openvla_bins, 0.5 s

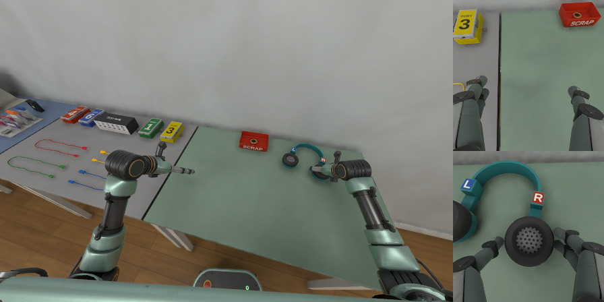R 466 98 743, 17 15 97, 97 16 -19, 81, tips 0 -50 145, 12 48 147, -12 49 146. L -210 61 634, 24 10 97, 92 29 -26, 126, tips 0 75 145, 12 -74 147, -12 -74 147. Base. Camera 1461, 0 -67 -74

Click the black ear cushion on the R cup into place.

128 118 118 128 128 128 174 128 129 128 128 128 128 128 127 128 128 128 128 128 128 128 255 128 128 128 128 128 128 128 128 128 128 128 128
